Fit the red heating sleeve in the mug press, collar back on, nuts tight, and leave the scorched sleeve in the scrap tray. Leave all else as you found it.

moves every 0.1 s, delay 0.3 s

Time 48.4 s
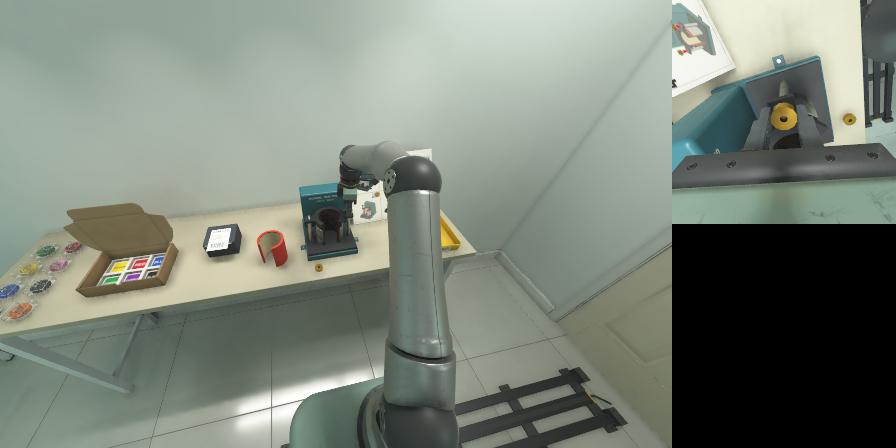C543 R513646422500600500521500402028e537559339 E489543

R500499500500445500500
R500499500500444500500
R500499500500448500500
R500499500500467500500
R500500500500487500500
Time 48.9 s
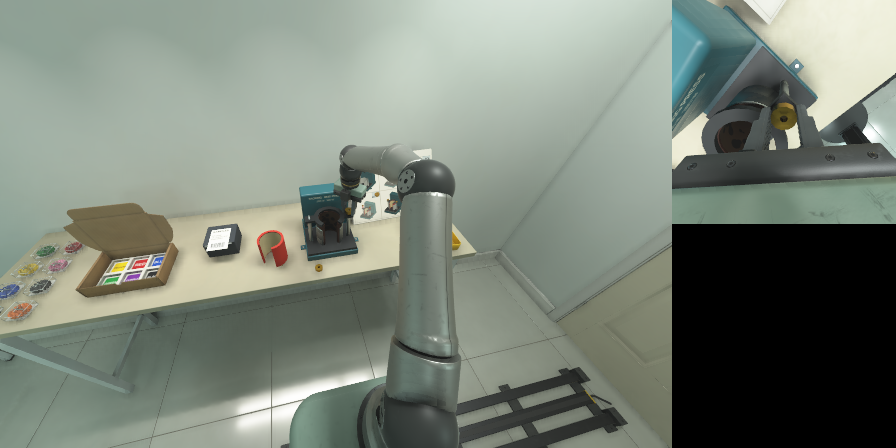C543 R513646422500600500596500471028e544562340 E489543

hold
hold
R500500500500500500510
hold
hold
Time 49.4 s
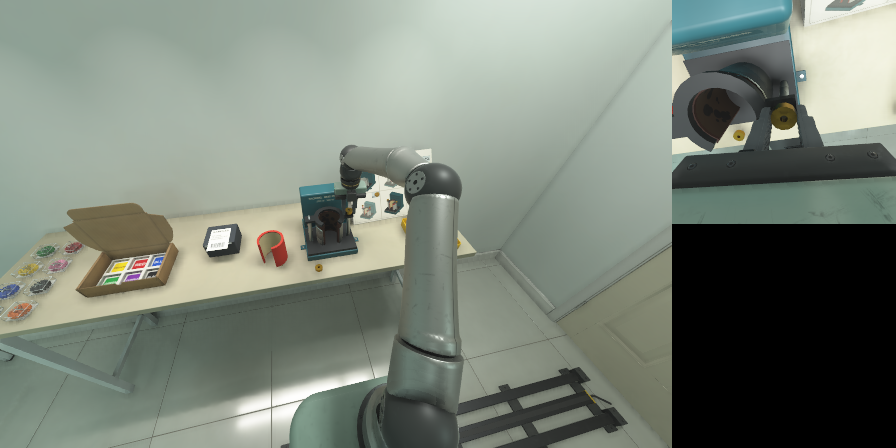C543 R513646422500600500599500512028e546563341 E489543

hold
R500500500500504500500
R500500500500525500500
R500500500500547500500
R499500500500556500500
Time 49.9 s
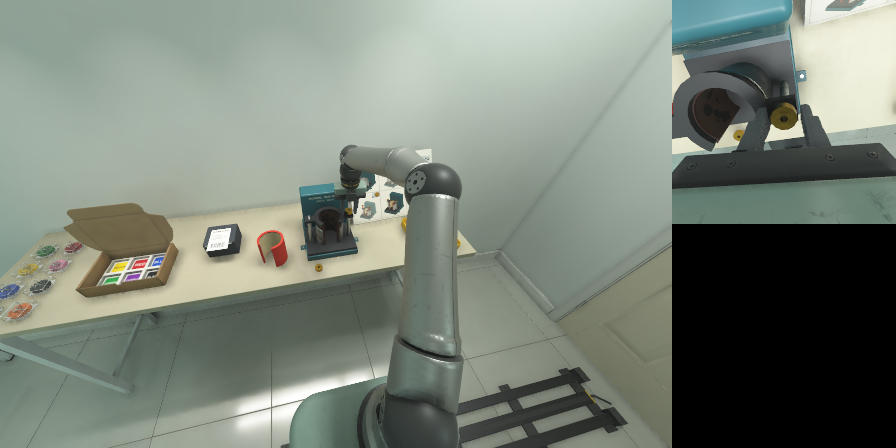C543 R513646422500600500600500510038e546563341 E489543

R500500500500558500500
R500499500500558500500
R500499499500557500500
R500500500500557500500
R500500500500558500500
